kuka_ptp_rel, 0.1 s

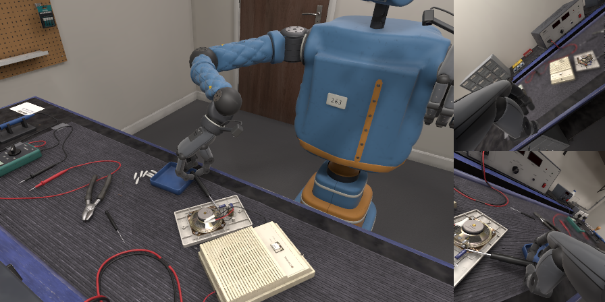R joints 88 45 -87 100 48 -88 97, 607 -273 32, 4 8 -100, 77 -64 -2, 0, tips 17 38 107, 25 59 109, 6 45 63, -14 43 56. L joints 113 51 -66 125 84 -104 71, 438 201 280, 0 0 -100, -100 0 0, 22, tips 17 -27 124, 25 -66 125, 6 -66 125, -14 -67 121. Torso joints 329. Camera 1105 159 548, -69 -46 -55, -55 83 0

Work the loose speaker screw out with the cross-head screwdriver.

R: PTP_REL {A1 -0.11, A2 0.11, A3 0.16, A4 -0.39, A5 0.14, A6 0.80, A7 -0.66}
L: GRIP(22.3)
